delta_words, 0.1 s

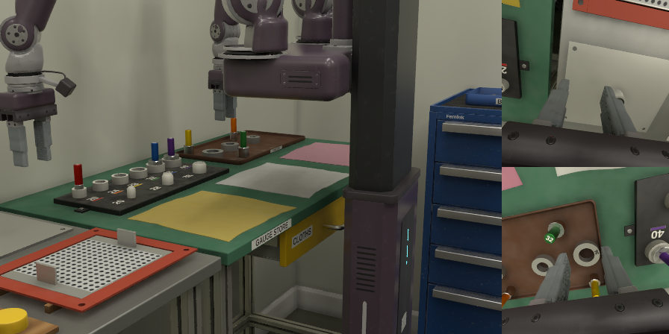R -71 293 1822, -1 100 0, -51 -1 -86, 44. L -405 272 1223, 1 100 1, -51 1 -86, 44. Base. Camera 1262, 0 23 97, 100 1 0

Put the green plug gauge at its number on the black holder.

R right 30 down 6 away 20 tipaway 0 L right 0 tipaway 0 B500500500
